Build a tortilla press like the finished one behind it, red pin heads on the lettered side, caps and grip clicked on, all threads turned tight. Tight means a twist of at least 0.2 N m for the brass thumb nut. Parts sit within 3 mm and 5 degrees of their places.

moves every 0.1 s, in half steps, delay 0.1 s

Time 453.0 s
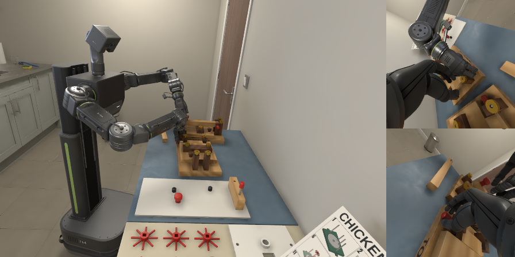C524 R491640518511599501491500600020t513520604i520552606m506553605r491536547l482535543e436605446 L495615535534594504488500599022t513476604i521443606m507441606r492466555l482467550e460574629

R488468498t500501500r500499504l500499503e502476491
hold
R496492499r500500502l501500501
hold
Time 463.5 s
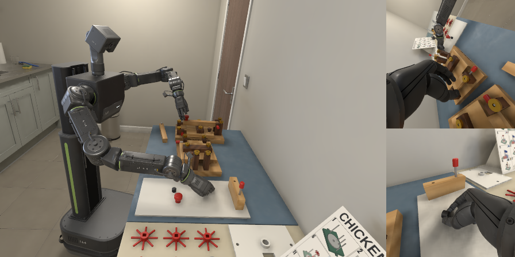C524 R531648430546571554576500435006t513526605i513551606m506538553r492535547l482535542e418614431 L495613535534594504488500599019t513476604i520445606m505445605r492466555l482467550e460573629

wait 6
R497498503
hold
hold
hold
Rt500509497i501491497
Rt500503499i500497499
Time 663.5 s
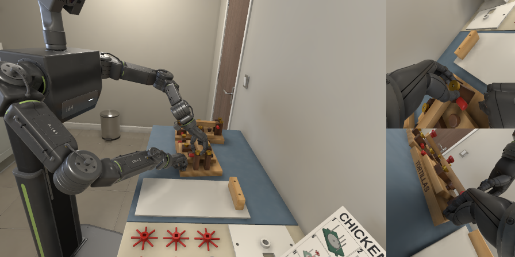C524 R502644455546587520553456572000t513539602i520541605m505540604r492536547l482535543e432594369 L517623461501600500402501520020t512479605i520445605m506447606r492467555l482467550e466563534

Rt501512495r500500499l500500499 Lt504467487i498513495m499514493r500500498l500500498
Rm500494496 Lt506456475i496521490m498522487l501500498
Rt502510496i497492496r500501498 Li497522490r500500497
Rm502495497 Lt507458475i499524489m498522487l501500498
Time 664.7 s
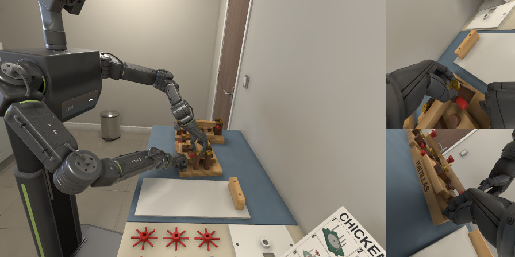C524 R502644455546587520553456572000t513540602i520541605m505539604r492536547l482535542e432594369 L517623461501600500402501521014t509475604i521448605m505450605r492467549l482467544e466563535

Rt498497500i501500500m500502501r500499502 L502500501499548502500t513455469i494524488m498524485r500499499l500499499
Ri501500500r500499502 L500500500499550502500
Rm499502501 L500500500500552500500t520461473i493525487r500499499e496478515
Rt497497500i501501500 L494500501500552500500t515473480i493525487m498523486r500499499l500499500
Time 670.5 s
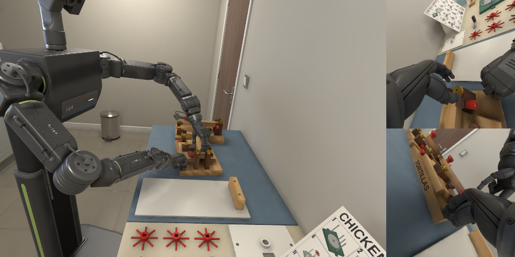C524 R501644455546587520553455572000t513540600i522545606m504537604r491535550l482534546e432594370 L517618460500600499429501570036t512485605i520436605m505436605r492466556l482467550e464555540

Rt497496501 L502504507500434500500
Ri498496499 L502504507500438500500
Ri498496499 L501506506500444500500e510510482
Rt497498501m500501500 L502510504500454500500
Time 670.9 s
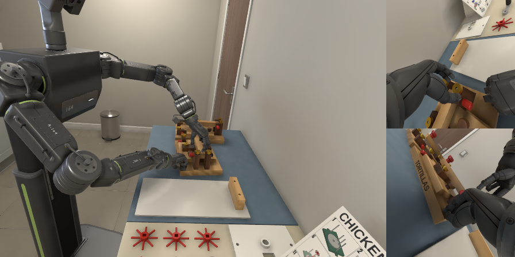C524 R501644456546587520553455572000t513538600i521545606m504539604r491535550l482534546e432595370 L517619461500600500408500540036t512485605i520436605m505436605r492466556l482467550e464558539

L502516504500464500500
R504528498i499495498 L502524501502476501500
Rt497498501 L502526501
L502522501
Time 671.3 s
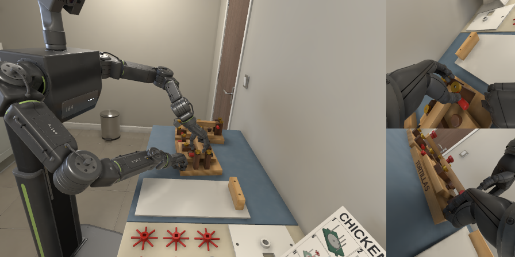C524 R501644456546587520553455572000t513538600i521545606m504539604r491535550l482534546e432595370 L517621462500600500402500521036t512485605i520436605m505436605r492466556l482467550e466560536

hold
hold
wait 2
Lt501494500i500505500m500505500
Ri498494498
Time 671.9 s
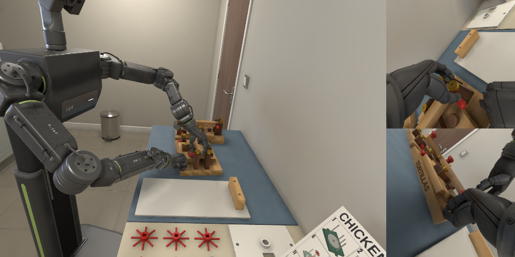C524 R501644456546586520553455572000t513538600i521545606m504539604r491535550l482534546e432595370 L517623462500600500402500520036t512485605i520436605m505436605r492466556l482467550e466561535

Rm501500500 Lt500493500i500505500m500505500
Lt500494499i500505500m500505500
Lt500494499i500505500m500505500
Li500505500m500505500
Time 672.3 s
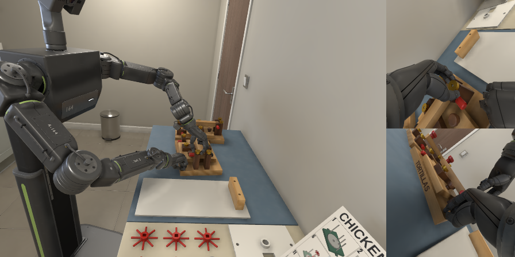C524 R501644456546587520553455572000t513538600i521547607m505539604r491535550l482534546e432595370 L517623462500600500402500520023t513478605i520442605m505442605r492466556l482467550e466561535

Rt497501500i498491497m500499499r500500501 Lt501492498i499505499m500504498
Rt498508498i497488496m499496498r500499500 Lt503472488i498514495m500513493r500500498l501500499
Rt499512496i496486494m499494496r500500498l500501499 Lt506457474i496523490m499521488l501500498
Rt500511496l501501498 Lt508454468i496526488m499523487r500500497
Rt500509497i496486495m501495497 Li498527487m498523487l501500498
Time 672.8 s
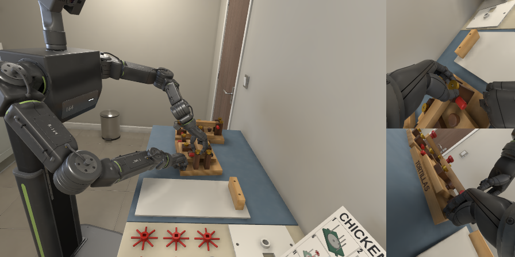C524 R501644456546586520553455572000t513542600i521547607m503539604r492535550l482534546e432595370 L517623462500600500402500520017t513475604i518445605m506446604r492466554l482467549e466561535

Rr500501498l500501498 Lr500500498l501500498
Lt507455468m499521488r500500498
Lr500500498l500500498
Rt500503499i496489496m501500500r500501499l500500499
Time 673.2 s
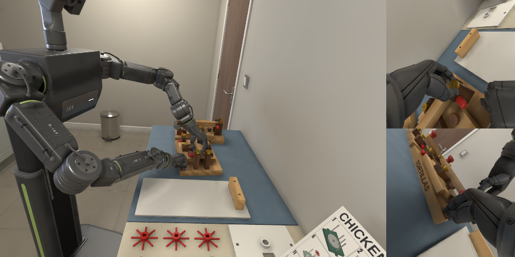C524 R501644456546587520553455572000t513545600i521546607m504536602r492536548l482535543e432595370 L517623462500600500402500520015t513474604i520445605m506447604r492466552l483467546e466561535

Rt499494502i498493498m501504502r500501498l500501499 Lr500500498l500500498
R503528497t498493502i499494498r499500500l501500500
Rr500499502l501499502
Rr500499503l501498503 L503500497499508502500m497522488r500499498l500499499
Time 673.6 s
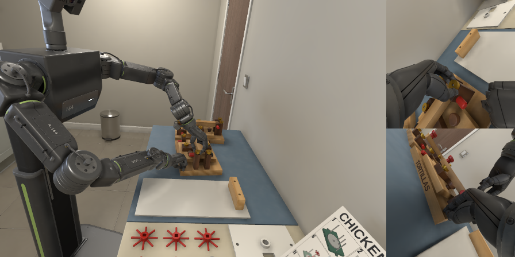C524 R501645456546587520553455572000t514543601i521547607m504535601r491536546l481536542e432595370 L517623462500600500402500520015t511474604i521446605m506447604r492466549l482467544e466561535

R503530497t497495501r500499503 L501500498499524502500
Ri499495499 L501500498499538502500
R501530496l500500501 L501500498498548499500
Rr500500501 L501500498498550499500t510457470i496524488r499499499l500499499
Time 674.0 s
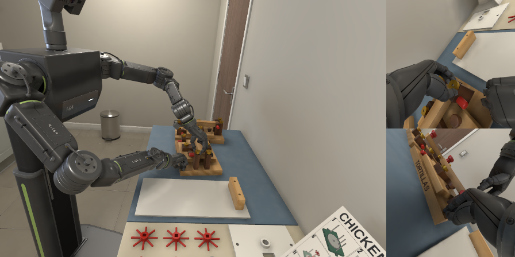C524 R501645456546586520553455572000t514541600i522546607m504535601r491535550l482534545e432595370 L517623462500600500405500530015t510474604i521446605m507447605r492466548l482466543e465560536

L501500498500552500500t509462478i496520492m498518491e495478516
L501500498500552500500t510461477i497521491m498519491
L501500498500552500500t509463479i498520492m497518491r500499499
L500500497499550502500t510459474i496522490m497520489r500499500
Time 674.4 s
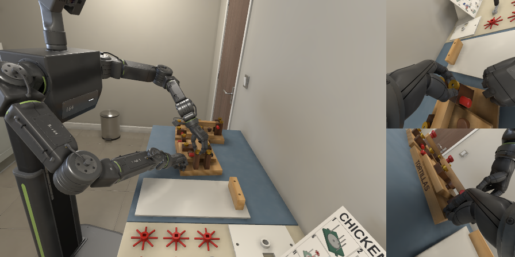C524 R501645456546586520553455572000t514541600i522547607m504535601r491535551l482534546e431595369 L517623462500600500417500556016t511474604i521446605m507446605r491465547l482465542e464558539

L500500497499550502500t511456469i493524488m499521488
L500500497499550502500t511455467i495526487m498523487
L498500499500552500500m498522487
L498500499500552500500m499522488
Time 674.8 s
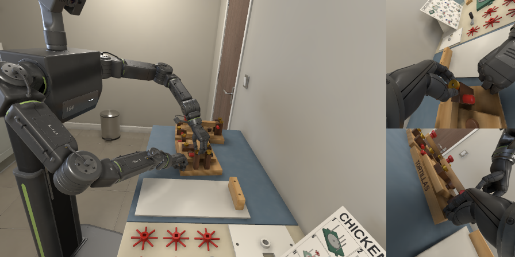C524 R501645456546586520553455572000t514541600i522547607m504535601r491535551l482534546e432595369 L517623462500600500436500577015t511474604i520445605m505447604r491464547l482465542e464556539

L498500499500552500500m500521488
L497500497499552502500
L497500497499552502500
L497500497499552502500t507456468i496529486m500520489
